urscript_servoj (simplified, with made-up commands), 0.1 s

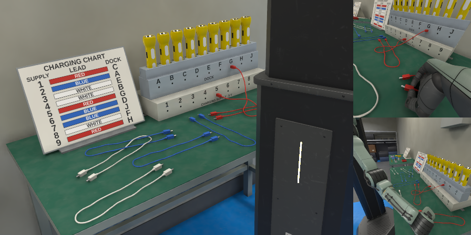R joints -19 46 34 40 -97 -74, 560 307 -1, -41 -8 -91, -19 98 0, 1, tips 23 40 128, 25 67 131, 8 52 79, -14 49 71. Torso joints 632. Base. Camera -892 -285 599, 67 62 -40, 66 -75 -7
servoj([-0.3261, 0.8054, 0.5994, 0.7040, -1.6998, -1.2995])
rq_move(254)
set_thumb([0.023, 0.040, 0.128])
set_index([0.025, 0.067, 0.131])
set_middle([0.008, 0.052, 0.079])
set_ring([-0.014, 0.049, 0.071])
set_torso([0.632])
set_base([0.000, 0.000, 0.0000])

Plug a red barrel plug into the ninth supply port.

servoj([-0.3252, 0.7639, 0.7499, 0.7217, -1.7650, -1.2085])
rq_move(255)
set_thumb([0.024, 0.048, 0.125])
set_index([0.026, 0.059, 0.126])
set_middle([0.008, 0.053, 0.076])
set_ring([-0.014, 0.050, 0.068])
set_base([0.000, 0.000, -0.0002])
